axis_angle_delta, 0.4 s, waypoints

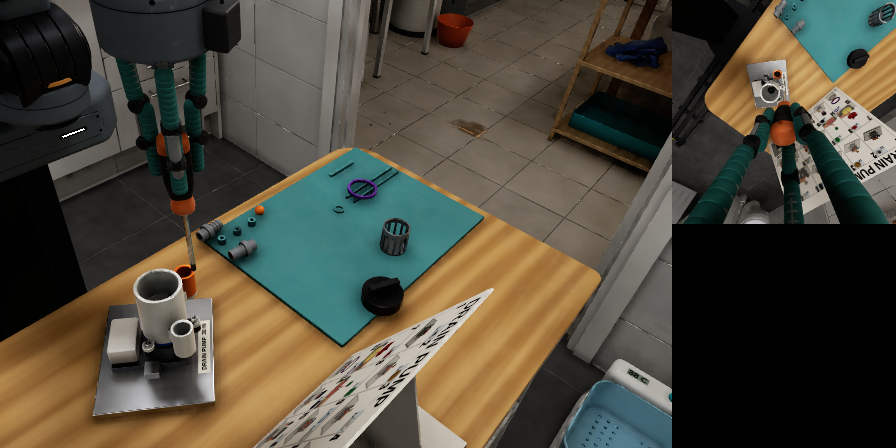R 458 82 321, -1 2 -100, 3 100 2, 31. Base. Camera 880 -180 672, -47 60 -65, 74 67 8

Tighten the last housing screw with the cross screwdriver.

position: 0.0 0.0 -1.4; rotation: 0.01 -0.02 1.00 24.9; gripper: 1.8
